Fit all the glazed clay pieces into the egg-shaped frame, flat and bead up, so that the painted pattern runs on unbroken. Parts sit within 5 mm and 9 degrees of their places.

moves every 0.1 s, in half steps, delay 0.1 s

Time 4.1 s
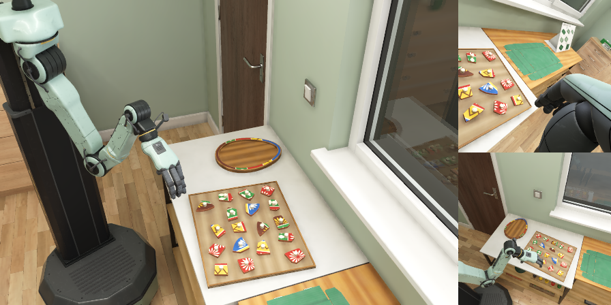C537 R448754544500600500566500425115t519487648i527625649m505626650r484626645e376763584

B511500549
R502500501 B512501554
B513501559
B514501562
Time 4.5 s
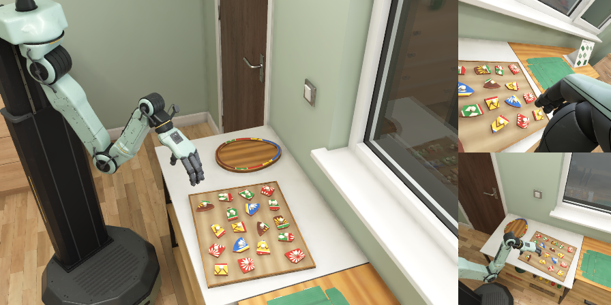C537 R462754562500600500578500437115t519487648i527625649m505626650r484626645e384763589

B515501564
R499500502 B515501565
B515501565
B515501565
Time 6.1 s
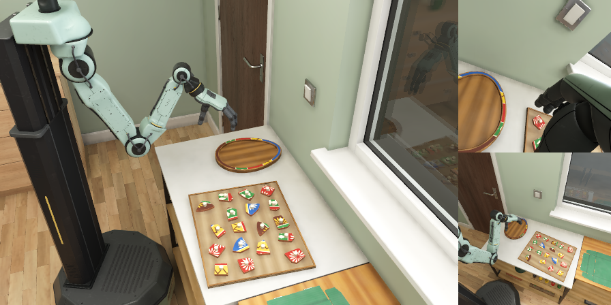C537 R485754632500600500599500489115t519487648i527625649m505626650r484626645e404763613

hold
hold
hold
hold
Rm500499500
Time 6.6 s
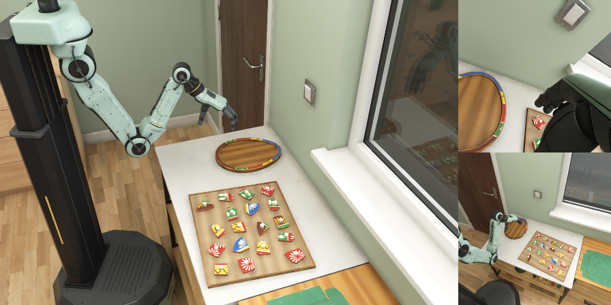C537 R484754632500600500599500488115t519487648i527625649m505626650r484626645e404763613

Ri498500500m500482499r500490501
Ri495500500m500452485r500456495
Ri493500499m502436458r502427464
Rm503450445r503439441
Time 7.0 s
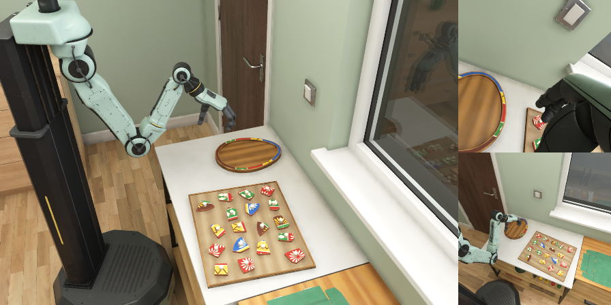C537 R484754632500600500599500488094t519487648i522625649m505575632r484577637e404763613

Rm503477458r503471447
Rr501495473
Rm500499494r500500490
Rr500500494
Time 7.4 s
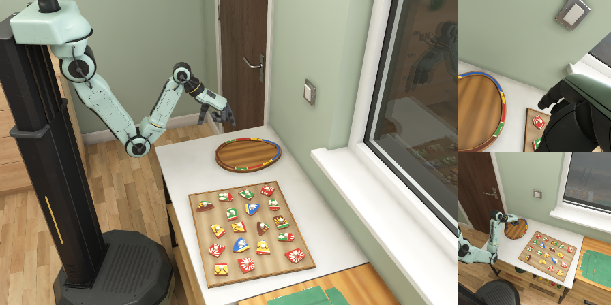C537 R484754632500600500599500488083t520487647i520625648m508552590r486548583e404763613

hold
hold
hold
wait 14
R506510490t500502501i500492502
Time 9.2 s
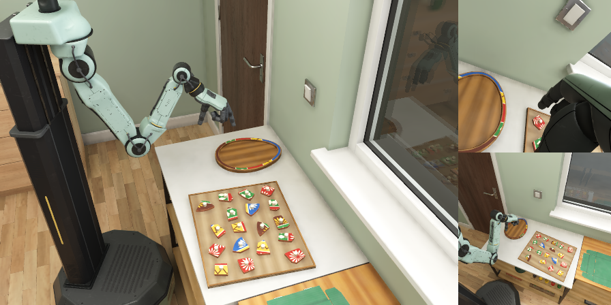C537 R484754632500600500599500488083t520487647i520625648m508552590r487548579e404763613

R512522479t500505501i500488502
R521540458t500508501i500487501
R532556439500502500500t500510501i500489500
R542572423t500510501i500490500
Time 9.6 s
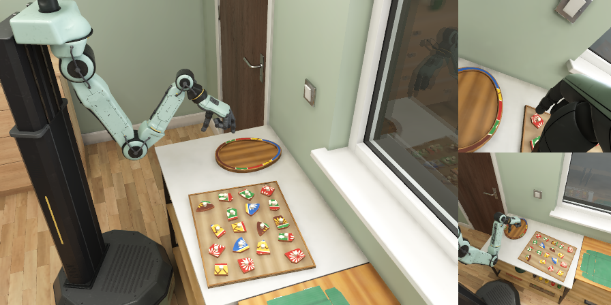C537 R489762623499600500599501488068t520494648i520610650m508552590r487548579e400765608

R549580410499502498500i500490500
R551582405501504497500t500504498i500489500
R552578402t499503498i499489500
R552570402499502498500t500506499i500489500
